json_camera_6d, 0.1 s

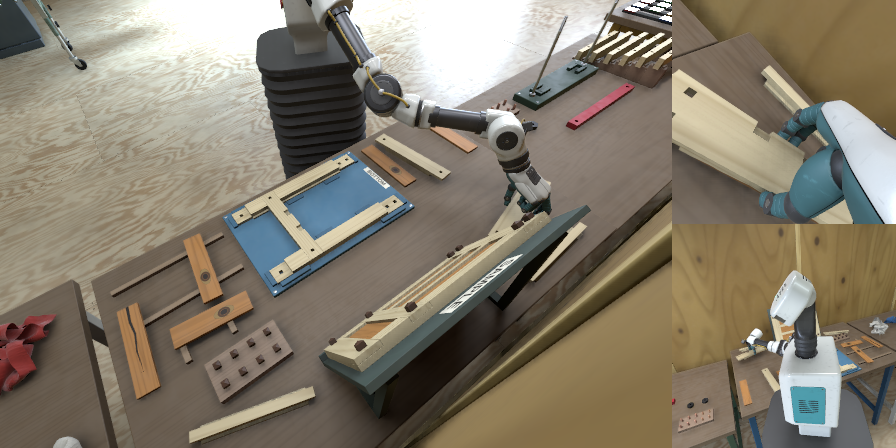R 490 -43 875, 6 61 79, 76 48 -43, 54, tips 15 12 124, 24 80 126, 6 81 125, -10 41 58, -22 40 53. Base. Camera 1560, -6 -61 -79
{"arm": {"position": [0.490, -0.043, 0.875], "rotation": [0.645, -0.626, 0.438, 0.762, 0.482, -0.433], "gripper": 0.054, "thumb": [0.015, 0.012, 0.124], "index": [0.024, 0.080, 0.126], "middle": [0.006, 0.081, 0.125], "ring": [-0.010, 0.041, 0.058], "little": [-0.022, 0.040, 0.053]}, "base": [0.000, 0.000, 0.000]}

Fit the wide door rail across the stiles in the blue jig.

{"arm": {"position": [0.490, -0.043, 0.875], "rotation": [0.645, -0.626, 0.438, 0.762, 0.482, -0.432], "gripper": 0.039, "thumb": [0.016, 0.033, 0.121], "index": [0.023, 0.069, 0.125], "middle": [0.006, 0.070, 0.123], "ring": [-0.010, 0.042, 0.057], "little": [-0.022, 0.042, 0.051]}, "base": [0.000, 0.000, 0.000]}
